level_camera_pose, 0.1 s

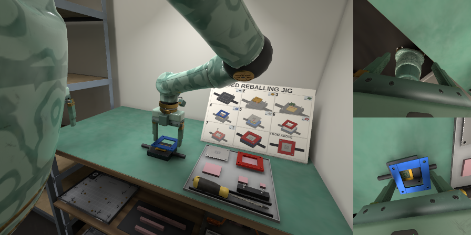R -20 308 579, 0 100 0, 92 0 -39, 89. L -408 238 542, 0 100 0, 99 0 11, 110. Base. Camera 1190, 2 35 94, 100 -5 0
R495577395500600500592500461089 L398560385500600500599500511110 B500500500

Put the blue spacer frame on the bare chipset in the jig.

R491578397500600500592500461081
